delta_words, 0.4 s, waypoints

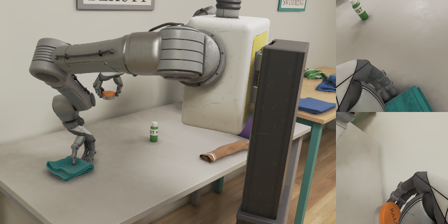R -220 439 1546, -4 92 39, -99 0 -12, 49, tips 13 19 134, 25 84 135, 7 85 135, -11 79 132. L -285 641 1306, -12 96 -26, -57 -28 -77, 47, tips 13 -19 134, 25 -82 135, 7 -82 136, -11 -83 131. Base. Camera 667, 2 31 95, 100 -7 0

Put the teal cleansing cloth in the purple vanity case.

R right 0 close 15t500517497i499490498m500494499r500500500 L down 3 near 1 tipaway 0 close 4t500497500i500502500m500502500r500503500 B500500500
